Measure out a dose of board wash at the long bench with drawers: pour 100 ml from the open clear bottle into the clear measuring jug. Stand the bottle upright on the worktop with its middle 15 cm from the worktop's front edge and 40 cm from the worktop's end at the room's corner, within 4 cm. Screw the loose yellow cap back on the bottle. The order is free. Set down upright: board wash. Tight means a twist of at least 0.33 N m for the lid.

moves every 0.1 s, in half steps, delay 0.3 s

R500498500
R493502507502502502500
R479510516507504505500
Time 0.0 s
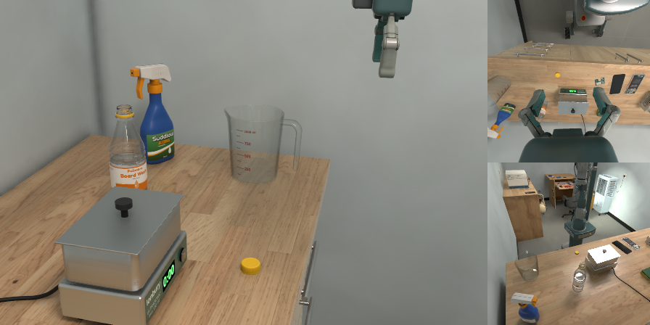C523 R539534411500600500487500401070

R456524528515506509500
R434538542521510514500
R421544553526512518500
R419548560526514520500
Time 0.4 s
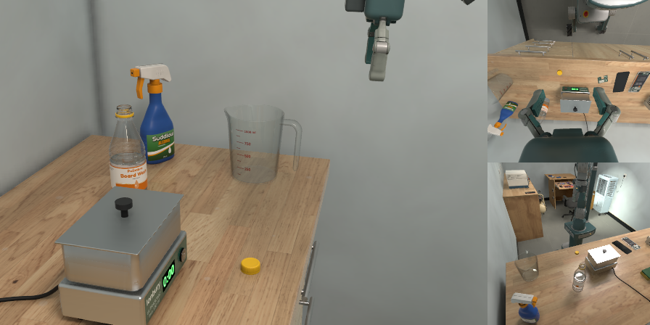C523 R536536413498600504485503401070

R419546562526514522500
R419546562526516524500
R421548563526514526500
R424548565527514528500
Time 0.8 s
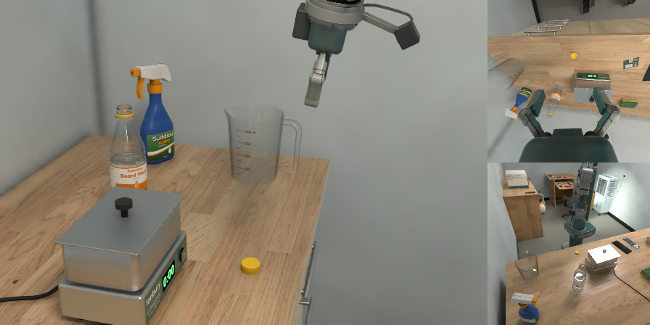C523 R517547426485596525473520406070

R426548565525512530500
R426546565525510532500
R428546567523508532500
R430546565521504534500
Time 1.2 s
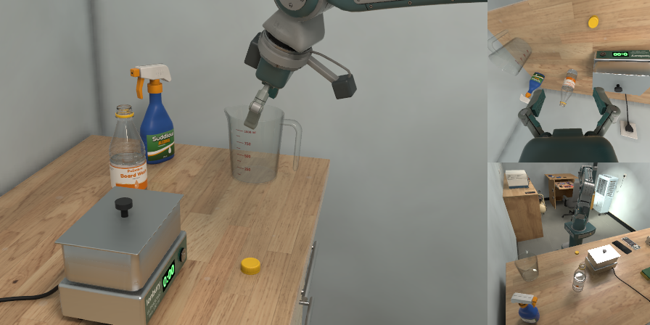C523 R501558440472585544459530414070

R431546562519500536500
R435544558515498537500
R438544552511494537500
R444542547509490537500
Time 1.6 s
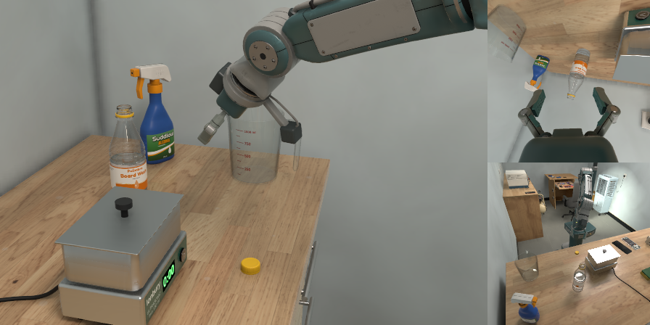C523 R487567453457571556449532420070

R450542543507488537500
R455540536503484536500
R461538530497480534500
R466536525495476533500
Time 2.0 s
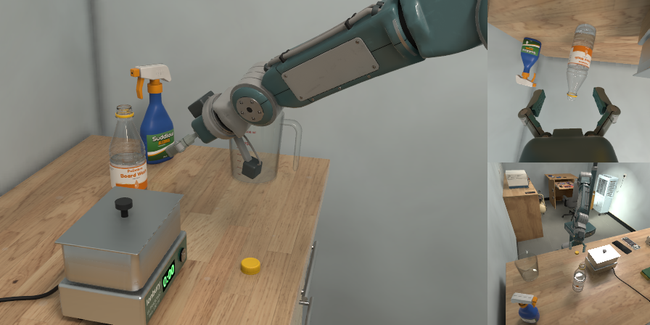C523 R474577464438553558445525420070

R474534520493476531500
R481530516493476529500
R489522509492480523500
R496514504493486515500
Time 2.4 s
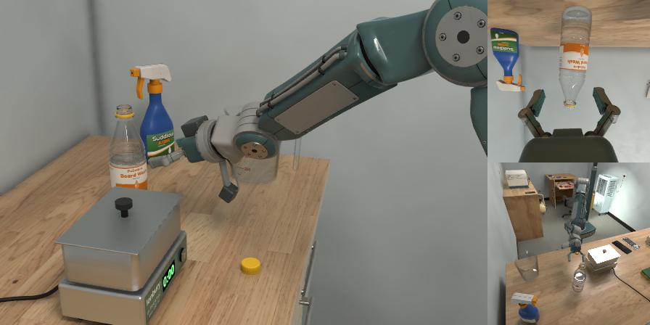C523 R465586470420537547454511412070

R500504502497492508500
R500500500
hold
hold
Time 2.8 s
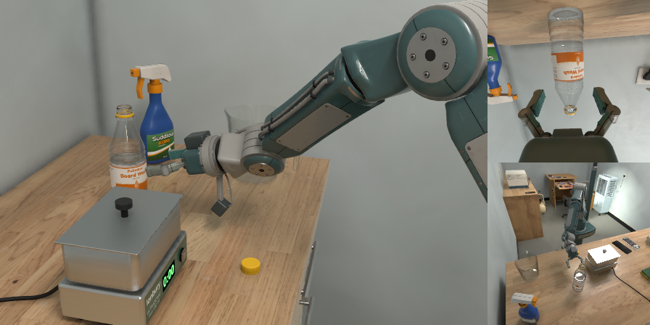C523 R462591472410526534465500406070

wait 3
R504494498
R506492495
hold
hold
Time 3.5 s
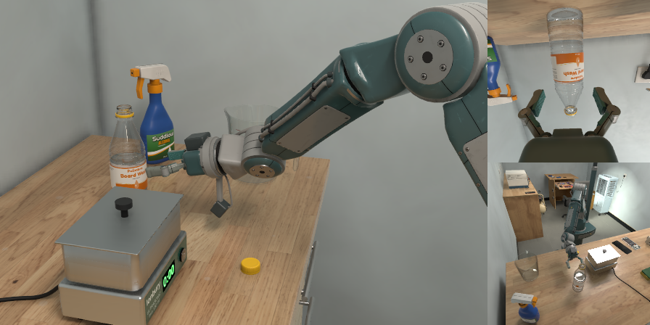C523 R462591472409526534465500406070

hold
R488498503
R475502510
R459508516
R448510521
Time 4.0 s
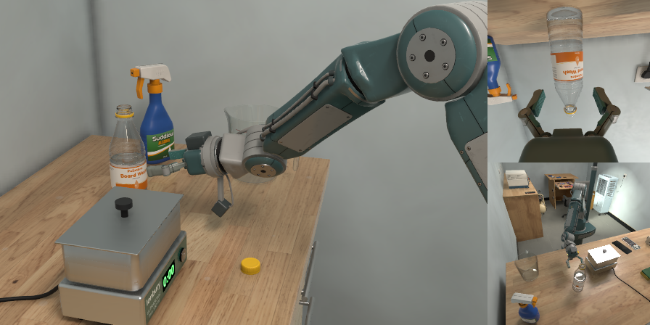C523 R463591472409526534465500406070

R445510519
R453510516
R465506511
R478502506
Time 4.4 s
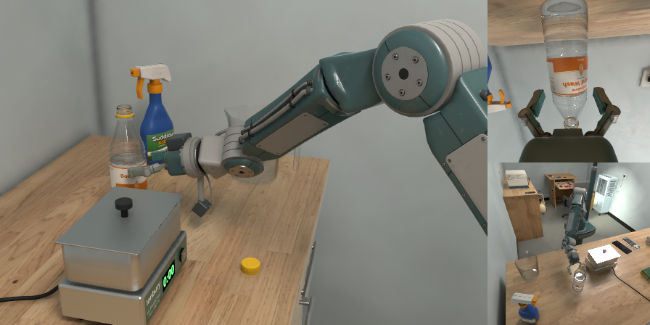C523 R452593476409526534465500406070

R492498501
hold
hold
hold
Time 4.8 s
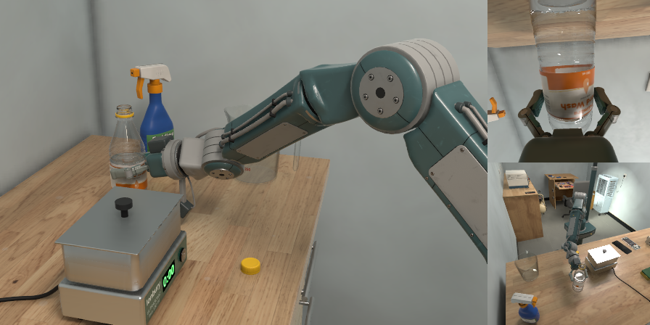C523 R446595479409526534465500406070

R502496500500500500481
hold
R502496498
hold
hold
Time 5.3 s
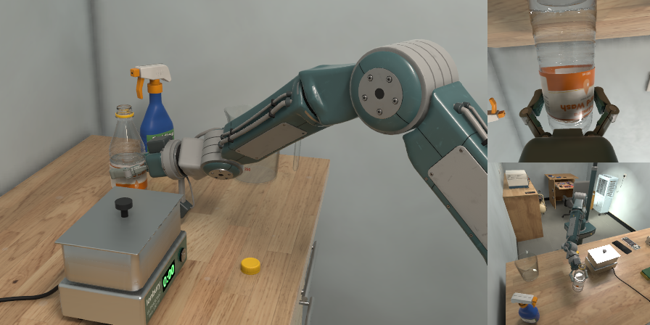C523 R446595479409526534465500406062

hold
R506486501498500500500
R512474505494502503492
R521462508485504507500
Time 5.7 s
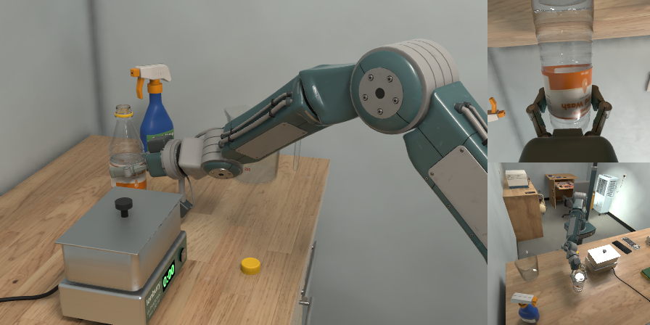C523 R446595479410526534465500406058

R525462510475506510500
R527466514471506513500
R532472515469506513500
R536474517469508513500
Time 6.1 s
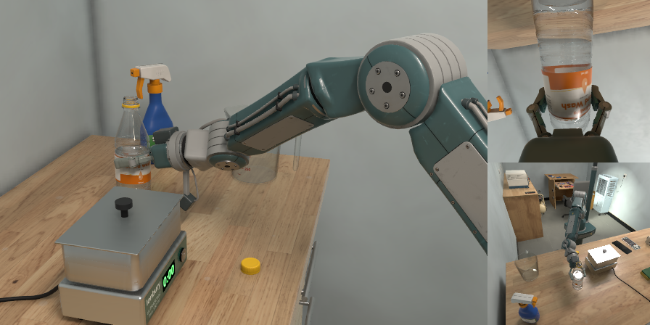C523 R449591480409526533463491407057

R538474517469508513500
R540480518469508515500
R542480520469508515500
R544482522471506515500
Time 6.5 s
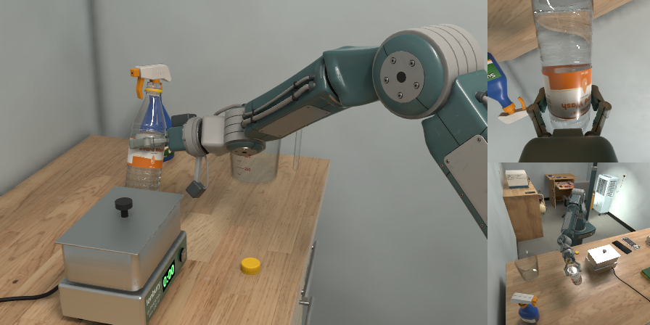C523 R456585485409525532460464416057

R544482522471506517500
R546484522469508517500
R546484522469508517500
R546484522471508517500
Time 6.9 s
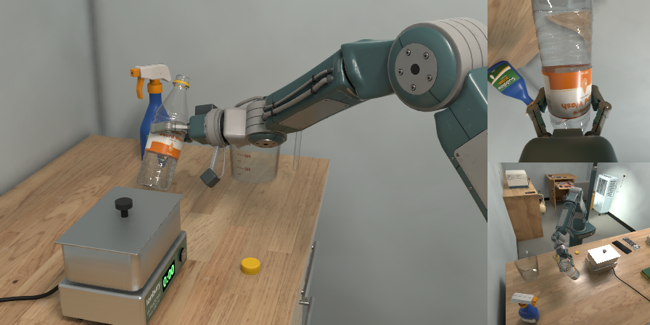C523 R465583489408521532462441428057

R544484522471508517500
R544482520471506517500
R542484520472506519500
R540482520474508518500
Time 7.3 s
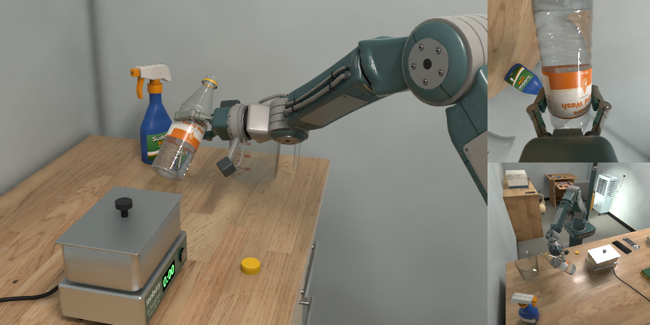C523 R474581494407517533466425443057

R534484517475508516500
R527486512481504512500
R516490505487502509500
R508492501
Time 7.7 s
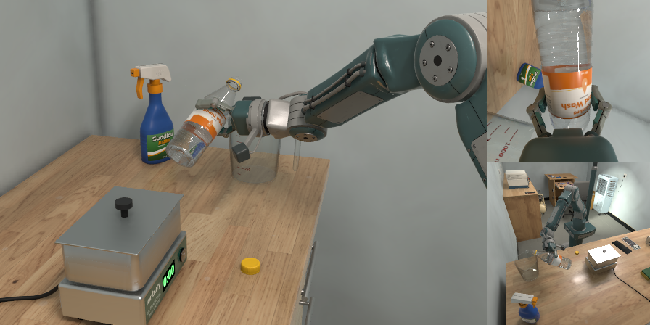C523 R483578499407511535475410464057

R504494500498502502500
R502494498
hold
hold
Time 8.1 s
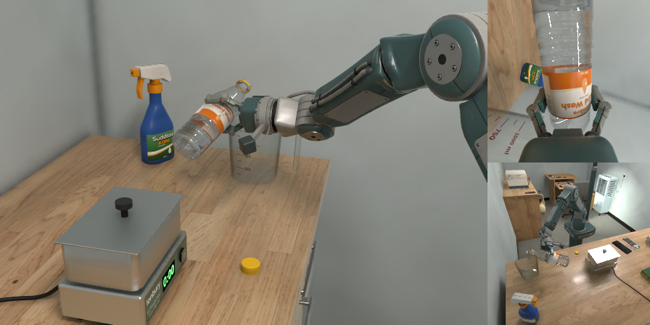C523 R485577500407510536479407469057

hold
R502494498489500509500
R502494498477500516500
R502494498472500519500
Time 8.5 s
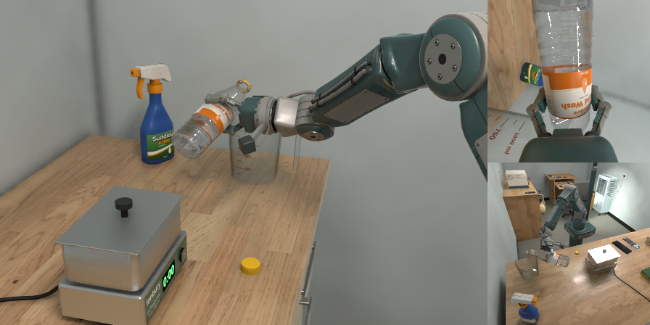C523 R485577500407510536478407469057

R504494498472500519500
R502494498477500516500
R502496498483500514500
hold
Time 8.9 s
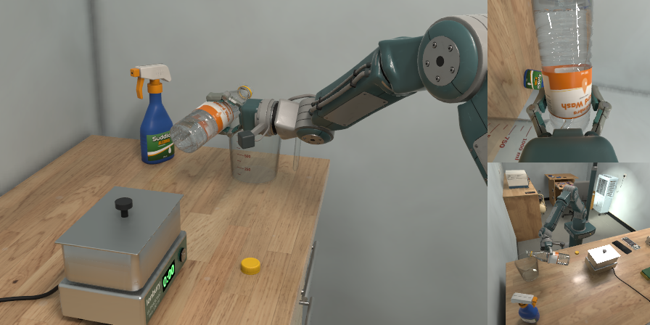C523 R485577500406504535491401487057

R502496498496500502500
R502494498
hold
hold
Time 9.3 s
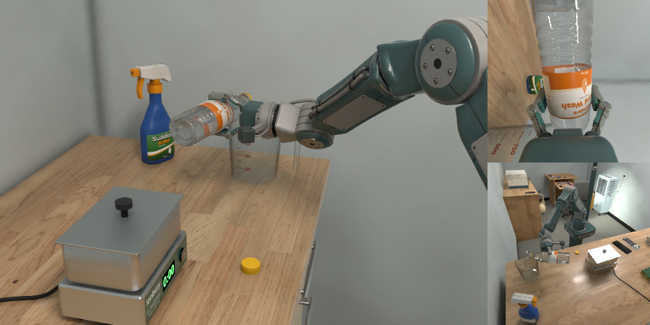C523 R485577500406501535497400495057

hold
hold
hold
hold
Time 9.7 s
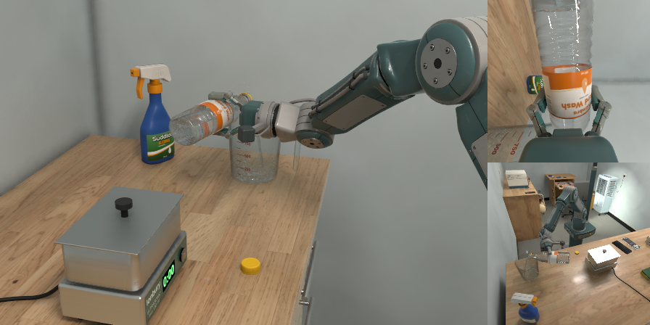C523 R485577500406502535497400495057

hold
hold
hold
hold
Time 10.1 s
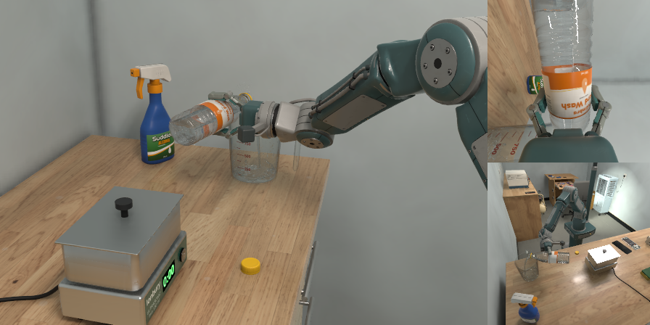C523 R485577500406502535497400495057

hold
hold
hold
hold
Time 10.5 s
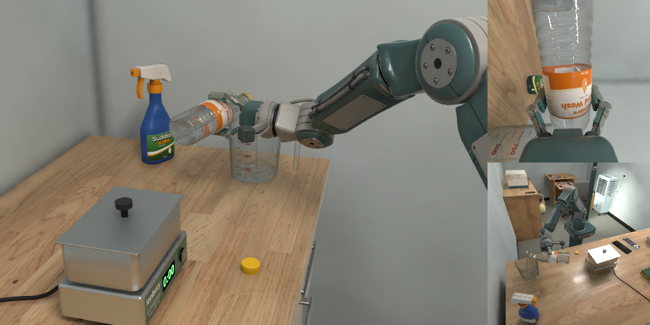C523 R485577500406502535497400495057

hold
hold
hold
hold
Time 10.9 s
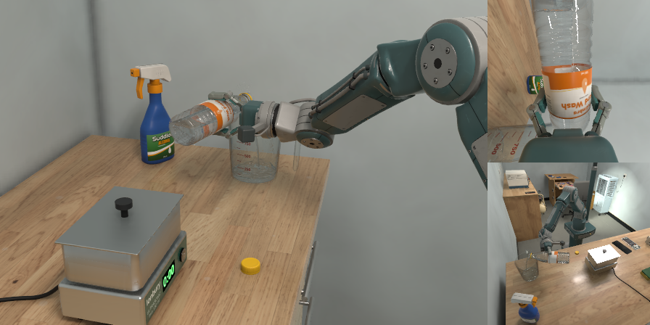C523 R485577500406502535497400495057

hold
hold
hold
hold
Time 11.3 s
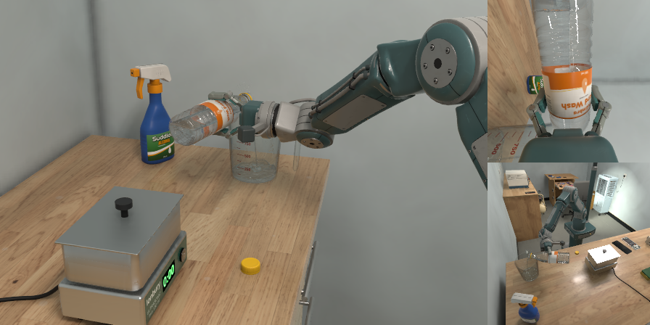C523 R485577500406502535497400495057

hold
hold
hold
hold
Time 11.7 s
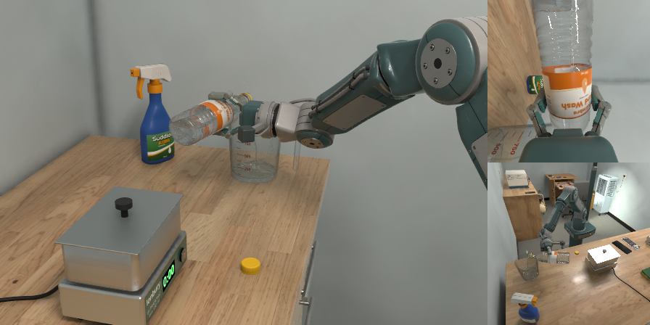C523 R485577500406502535497400495057

hold
hold
hold
hold
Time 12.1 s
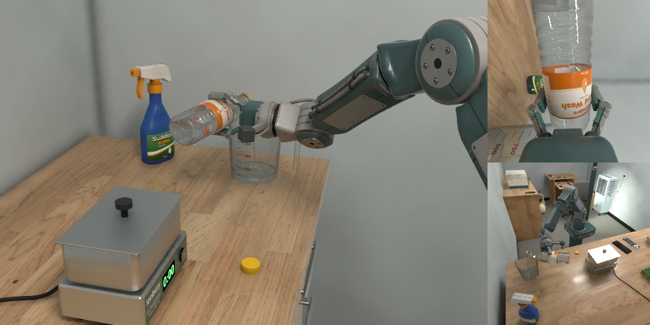C523 R485577500406502535497400495057

R502494498498500502500
hold
R502496498498500502500
hold
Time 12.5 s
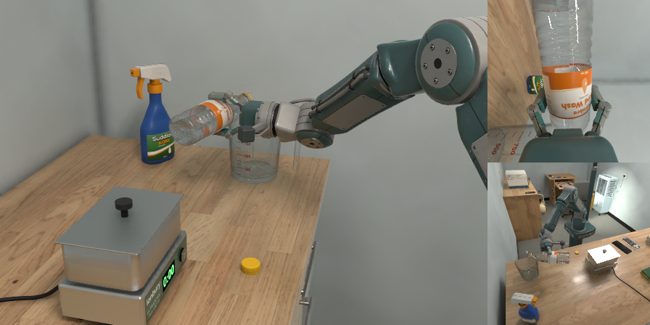C523 R485577500406501535497400496057

hold
hold
hold
hold
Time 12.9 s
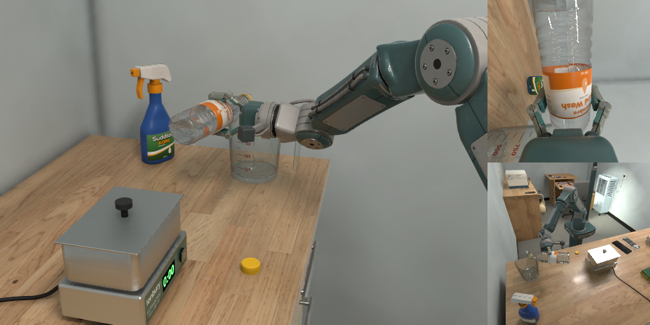C523 R485577500406501535498400497057

hold
hold
hold
hold
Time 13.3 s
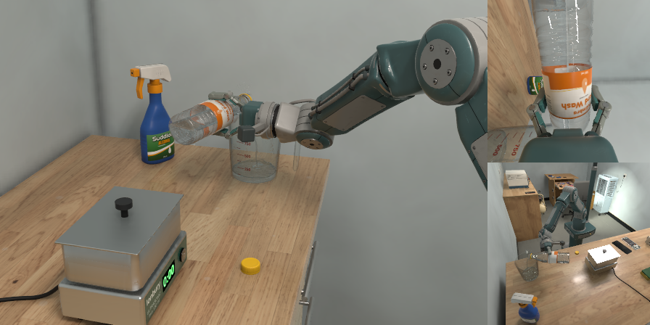C523 R485577500406501535498400497057

hold
hold
hold
hold
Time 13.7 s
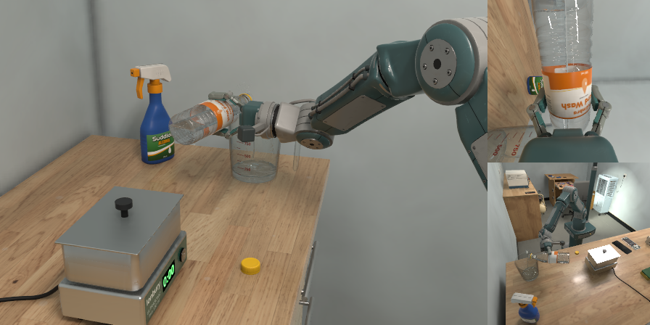C523 R485577500406501535498400497057

hold
R504494498502500498500
R504494498513500491500
R502496496525500484500
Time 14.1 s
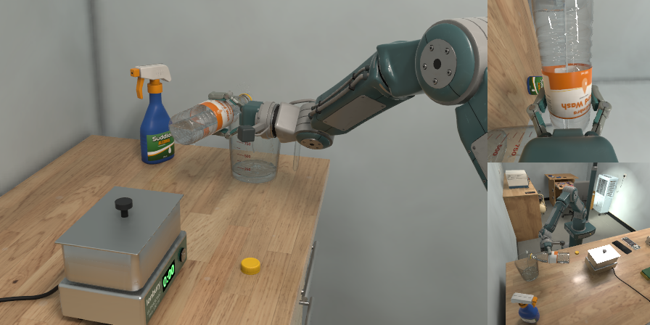C523 R485577500406501535498400497057

R500496496530500479500
R502496498528500479500
R502494498519500488500
hold
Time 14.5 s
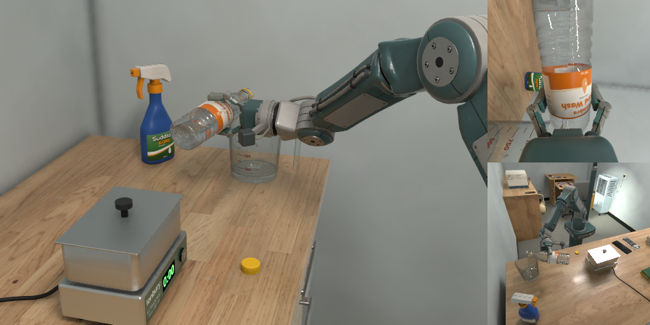C523 R485577500406505535489402485057

R502496498500500500500
R504496498
hold
hold
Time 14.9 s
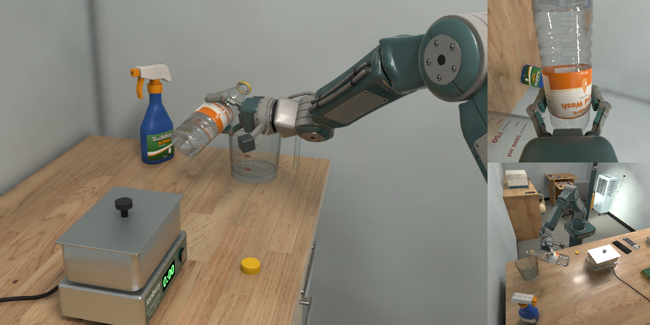C523 R485577500407508536481405474057

hold
hold
hold
hold
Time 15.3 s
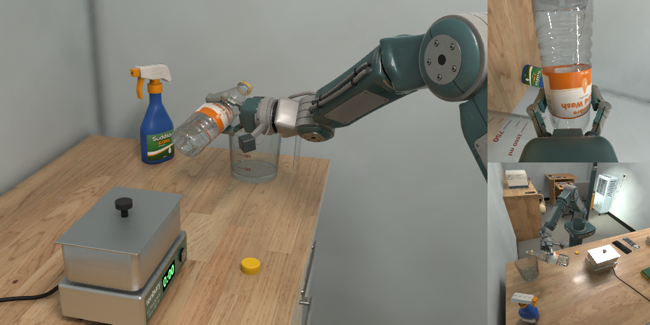C523 R485577500407509536481405474057

hold
hold
hold
hold
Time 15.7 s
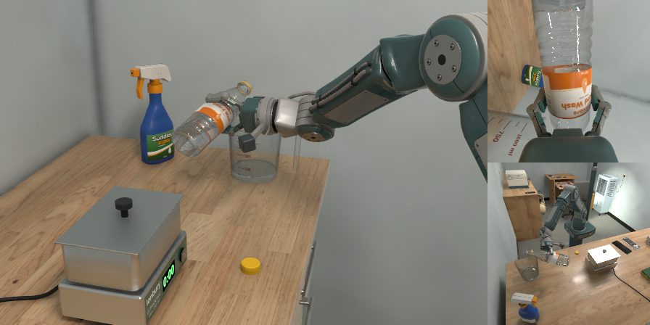C523 R485577500407509536481405474057

hold
hold
hold
hold
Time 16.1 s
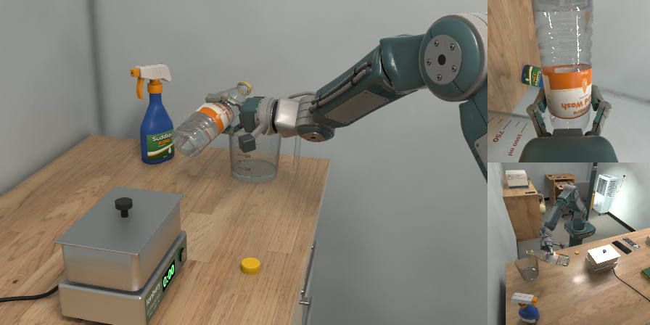C523 R485577500407509536481405474057

hold
hold
hold
hold
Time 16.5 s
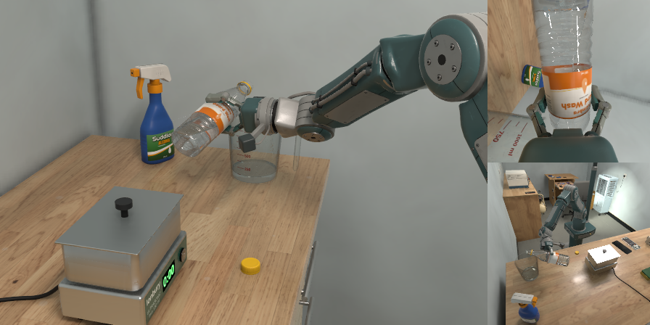C523 R485577500407509536481405474057

hold
hold
hold
R501498492504498498500
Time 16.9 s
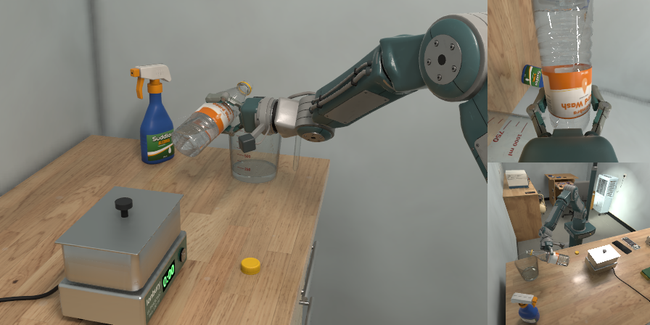C523 R485577500407509536481405474057

R503500486511498493500
R504502476519498488500
R505504469525496484500
R507506463528496481500
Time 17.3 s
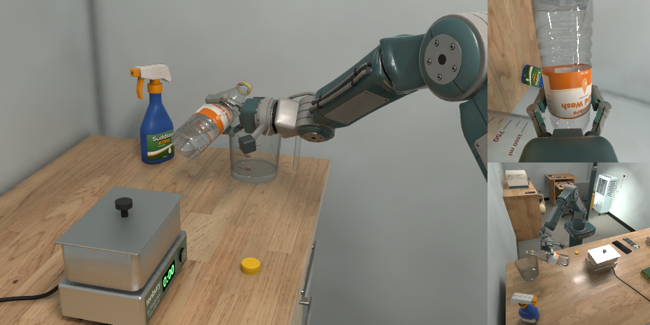C523 R485577499407509535480406472057

R506506459530496481500
R506506457530496481500
R506506455530496481500
R508504455530496481500
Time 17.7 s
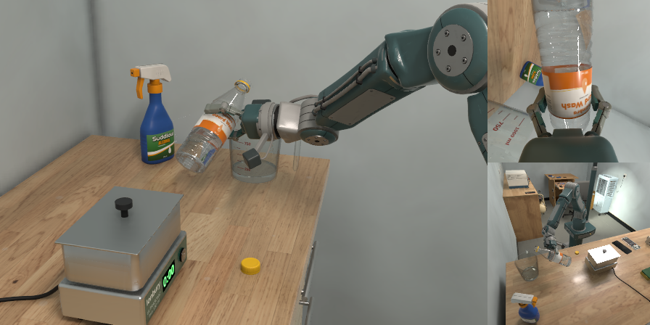C523 R486580492408515536468419451057

R508504457530496481500
R506504457530494481500
R506506457531496483500
R506506457531496483500
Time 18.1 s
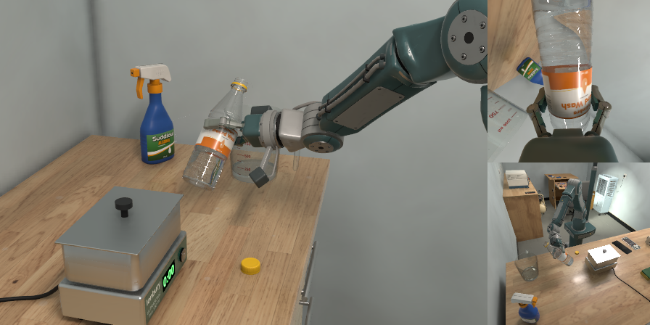C523 R487581484409520537460435436057

R506506459531496483500
R507508461531496483500
R507512463533496483500
R505514467533494483500
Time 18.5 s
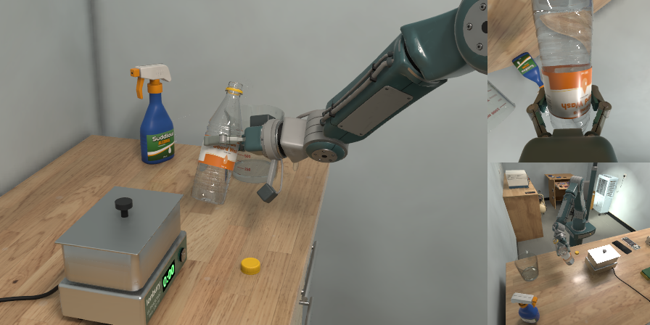C523 R488584475411523539455458422057

R503516470531496483500
R506522473529496485500
R506528475525496488500
R505528484515498493500
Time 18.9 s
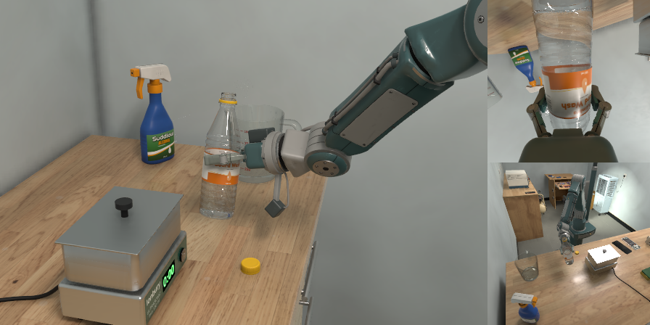C523 R489588468413526542453486413057

R501524490
R502514496
R502504498
hold
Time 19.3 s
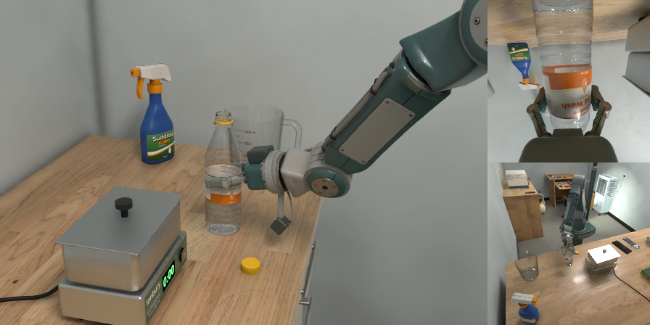C523 R489594464414526544454500411057

R502498498
hold
hold
R502496498
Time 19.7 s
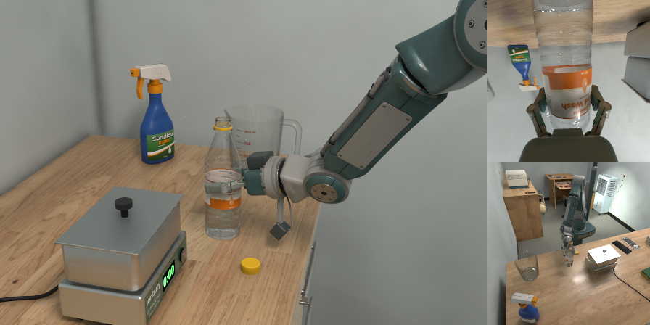C523 R489595464414526544455500411057

hold
hold
hold
hold
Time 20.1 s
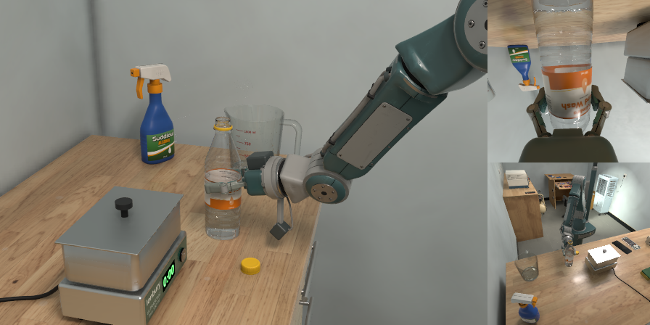C523 R489595464414526544455500411057

hold
hold
hold
R502496498500500500513
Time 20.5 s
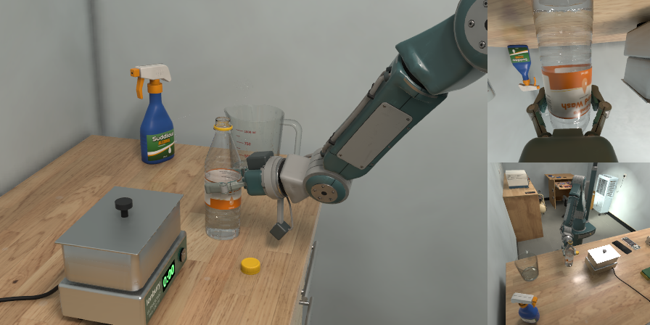C523 R489595464414526544455500411057

hold
hold
hold
hold
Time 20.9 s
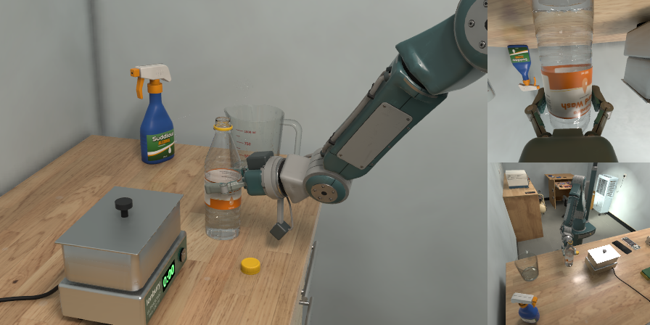C523 R489595464414526544455500411069

hold
R510500495501504494500
R521504492501506488500
R533508485502510480500
